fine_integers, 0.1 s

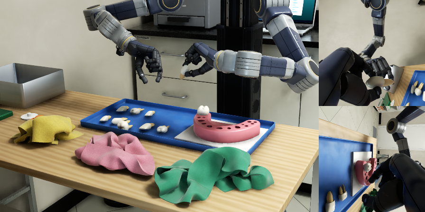R 459 -42 145, 50 48 -72, -67 74 3, 13, tips 15 27 124, 15 67 125, 7 43 73, -10 41 64, -21 39 59. L 449 90 194, 11 -82 -57, 55 53 -65, 9, tips 15 -30 124, 16 -63 125, 6 -45 62, -10 -42 56, -22 -42 51. Base. Camera 1629 818 560, -77 -55 -33, -57 82 -4
45899,-4221,14489,-8565,22506,3790,1291,1475,2728,12428,1508,6712,12540,660,4326,7332,-1034,4094,6407,-2118,3865,5856,44873,9032,19350,6491,24138,-12089,942,1535,-2988,12373,1570,-6340,12478,645,-4519,6244,-1043,-4235,5578,-2205,-4200,5062,0,0,0

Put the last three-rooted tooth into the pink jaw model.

48364,-4805,13580,-7270,23838,3472,1230,1469,2770,12424,1498,6598,12530,620,4347,7348,-1035,4097,6528,-2074,3876,5895,46168,11015,19534,7469,24431,-10552,0,1629,-3934,12135,1699,-5416,12220,643,-4439,6293,-1066,-4257,5566,-2132,-4117,5110,-23,8,-1
